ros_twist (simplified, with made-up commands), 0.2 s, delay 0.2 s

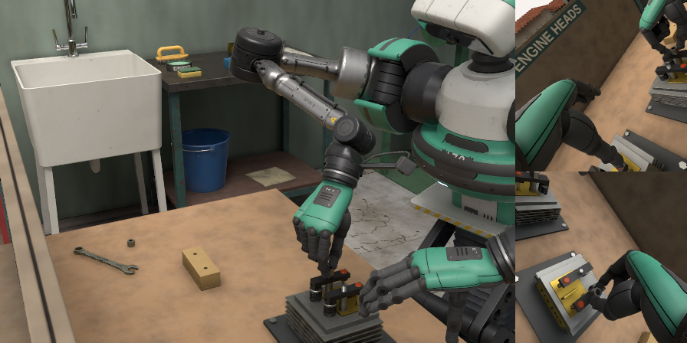R 434 -26 915, -1 0 -100, 97 25 -1, 3, tips 15 33 124, 16 57 125, 7 44 63, -10 42 56, -22 41 51. L 503 188 966, 24 -25 -94, -57 75 -35, 96, tips 15 12 123, 21 -106 124, 4 -106 125, -13 -107 122, -28 -104 102. Base. Camera 1060 577 1441, -58 -72 -38, -78 63 -2

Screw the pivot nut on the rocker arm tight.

right_twist: {linear: {x: 0.000, y: -0.002, z: -0.005}, angular: {x: 0.01, y: -0.02, z: -2.05}}
right_gripper: {position: 0.000}
right_thumb: {thumb_x: 0.000, thumb_y: 0.000, thumb_z: 0.000}
right_index: {index_x: 0.000, index_y: 0.000, index_z: 0.000}
right_middle: {middle_x: 0.000, middle_y: 0.000, middle_z: 0.000}
right_ring: {ring_x: 0.000, ring_y: 0.000, ring_z: 0.000}
right_little: {little_x: 0.000, little_y: 0.000, little_z: 0.000}
left_twist: {linear: {x: 0.000, y: 0.000, z: 0.000}, angular: {x: 0.00, y: 0.00, z: 0.00}}
left_gripper: {position: 0.096}
left_thumb: {thumb_x: 0.000, thumb_y: 0.000, thumb_z: 0.000}
left_index: {index_x: 0.000, index_y: 0.000, index_z: 0.000}
left_middle: {middle_x: 0.000, middle_y: 0.000, middle_z: 0.000}
left_ring: {ring_x: 0.000, ring_y: 0.000, ring_z: 0.000}
left_little: {little_x: 0.000, little_y: 0.000, little_z: 0.000}
cmd_vel: {linear: {x: 0.000, y: 0.000}, angular: {z: 0.00}}
